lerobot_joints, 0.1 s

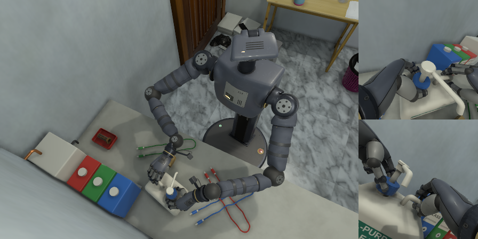R joints 64 34 -82 103 -12 -62 87, 666 -76 965, 68 7 -73, 73 8 68, 8, tips 15 34 124, 21 58 125, 3 56 125, -13 56 121, -28 56 109. L joints 49 25 -43 84 -125 48 -124, 669 23 958, 3 -77 -64, -100 -4 0, 46, tips 18 -14 125, 23 -76 125, 6 -75 124, -9 -40 59, -21 -40 54. Torso joints 681. Base. Camera 750 312 2147, -31 -39 -87, -63 77 -11
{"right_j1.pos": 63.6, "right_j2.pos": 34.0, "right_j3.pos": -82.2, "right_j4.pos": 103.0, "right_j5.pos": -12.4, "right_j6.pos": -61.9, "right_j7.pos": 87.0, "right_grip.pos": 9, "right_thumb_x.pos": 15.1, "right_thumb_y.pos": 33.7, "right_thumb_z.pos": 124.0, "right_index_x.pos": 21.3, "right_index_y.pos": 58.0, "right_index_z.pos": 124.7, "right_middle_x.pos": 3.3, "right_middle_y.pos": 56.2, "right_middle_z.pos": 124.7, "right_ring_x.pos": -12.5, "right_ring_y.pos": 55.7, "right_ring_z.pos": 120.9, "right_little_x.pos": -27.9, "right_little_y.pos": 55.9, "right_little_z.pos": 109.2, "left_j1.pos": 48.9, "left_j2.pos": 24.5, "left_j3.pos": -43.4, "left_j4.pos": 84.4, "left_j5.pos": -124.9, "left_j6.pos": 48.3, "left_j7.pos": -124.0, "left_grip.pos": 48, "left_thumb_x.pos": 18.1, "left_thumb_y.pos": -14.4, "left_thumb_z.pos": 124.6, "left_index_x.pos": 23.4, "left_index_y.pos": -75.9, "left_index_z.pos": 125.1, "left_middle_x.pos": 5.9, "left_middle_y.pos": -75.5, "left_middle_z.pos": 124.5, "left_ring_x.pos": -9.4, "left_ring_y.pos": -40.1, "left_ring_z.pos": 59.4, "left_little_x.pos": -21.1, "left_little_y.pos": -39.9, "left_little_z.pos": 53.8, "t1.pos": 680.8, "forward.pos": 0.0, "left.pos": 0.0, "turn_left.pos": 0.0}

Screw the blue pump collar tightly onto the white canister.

{"right_j1.pos": 63.7, "right_j2.pos": 34.1, "right_j3.pos": -82.2, "right_j4.pos": 103.3, "right_j5.pos": -12.4, "right_j6.pos": -61.9, "right_j7.pos": 86.9, "right_grip.pos": 0, "right_thumb_x.pos": 14.4, "right_thumb_y.pos": 64.7, "right_thumb_z.pos": 110.0, "right_index_x.pos": 20.3, "right_index_y.pos": 43.0, "right_index_z.pos": 118.7, "right_middle_x.pos": 4.0, "right_middle_y.pos": 48.6, "right_middle_z.pos": 121.0, "right_ring_x.pos": -12.1, "right_ring_y.pos": 52.9, "right_ring_z.pos": 119.8, "right_little_x.pos": -27.8, "right_little_y.pos": 55.9, "right_little_z.pos": 109.2, "left_j1.pos": 51.3, "left_j2.pos": 23.6, "left_j3.pos": -42.8, "left_j4.pos": 78.2, "left_j5.pos": -111.6, "left_j6.pos": 50.1, "left_j7.pos": -139.5, "left_grip.pos": 33, "left_thumb_x.pos": 14.9, "left_thumb_y.pos": -31.3, "left_thumb_z.pos": 122.1, "left_index_x.pos": 23.4, "left_index_y.pos": -68.4, "left_index_z.pos": 124.6, "left_middle_x.pos": 6.0, "left_middle_y.pos": -67.4, "left_middle_z.pos": 124.0, "left_ring_x.pos": -10.4, "left_ring_y.pos": -41.1, "left_ring_z.pos": 56.5, "left_little_x.pos": -21.1, "left_little_y.pos": -40.9, "left_little_z.pos": 51.8, "t1.pos": 681.6, "forward.pos": 0.0, "left.pos": 0.0, "turn_left.pos": 0.0}
